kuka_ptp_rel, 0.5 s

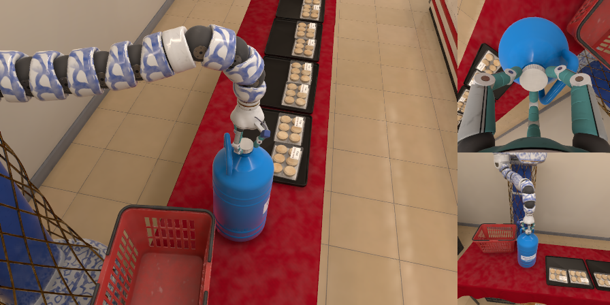R joints -61 28 21 5 3 -35 -172, 807 214 421, 0 0 -100, -98 -21 0, 46, tips 0 -31 147, 27 15 147, -28 16 147. Torso joints 788. Camera 910 -528 1194, -14 66 -74, 97 22 2

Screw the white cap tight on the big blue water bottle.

PTP_REL {A1 -0.32, A2 -0.07, A3 0.24, A4 0.16, A5 0.19, A6 -0.16, A7 -0.06}
GRIP(26.7)
SET_thumb({thumb_x 0.0, thumb_y 20.2, thumb_z -9.9})
SET_index({index_x -26.1, index_y -14.9, index_z -16.8})
SET_middle({middle_x 27.4, middle_y -15.8, middle_z -16.7})
